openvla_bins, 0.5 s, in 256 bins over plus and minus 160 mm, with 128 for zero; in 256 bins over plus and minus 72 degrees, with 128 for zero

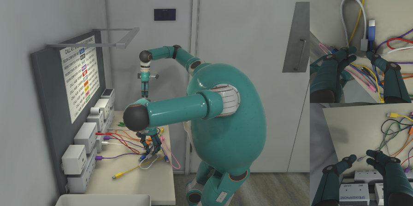R -60 -54 1459, -2 92 38, -1 38 -92, 23, tips 0 -20 146, 12 19 146, -12 19 147. L -17 232 1156, 13 95 29, -78 -8 62, 23, tips 0 21 145, 12 -19 147, -12 -19 147. Base. Camera 682, -1 -93 -38

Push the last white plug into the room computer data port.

128 128 128 128 128 128 45 128 128 128 128 128 128 128 128 128 129 140 119 128 129 128 47 128 128 128 128 128 128 128 128 128 128 128 128
